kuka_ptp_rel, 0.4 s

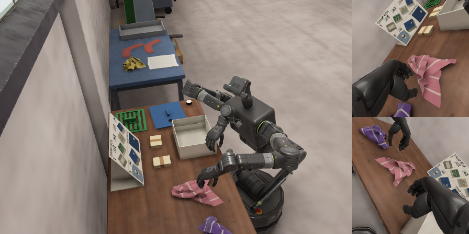R joints 140 4 -88 109 88 -87 100, 396 106 149, 0 2 -100, 99 13 0, 36, tips 15 21 124, 21 73 125, 4 73 125, -12 73 121, -27 75 110. L joints 137 56 -112 83 124 -65 -29, 587 292 133, 1 0 -100, -63 77 -1, 37, tips 15 -21 124, 21 -72 125, 4 -73 125, -13 -73 122, -28 -75 109. Torso joints 134. Base. Camera 1220 1210 1356, -38 -72 -58, -86 51 -7

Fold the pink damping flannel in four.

R: PTP_REL {A1 -0.33, A2 0.16, A3 -0.24, A4 0.12, A5 -0.23, A6 0.23, A7 -0.01}
L: PTP_REL {A1 6.01, A2 12.90, A3 0.22, A4 7.63, A5 -2.64, A6 -7.75, A7 -0.94}
L: GRIP(37.0)
SET_torso({t1 1.3})
